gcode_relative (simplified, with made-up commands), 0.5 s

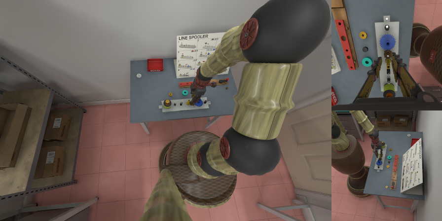R 420 -19 96, 1 0 -100, -100 -5 -1, 30. Camera 30 189 897, 36 -2 -93, -4 -100 0

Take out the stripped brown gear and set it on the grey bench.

G91 G1 X-3.4 Y-0.3 Z-41.8
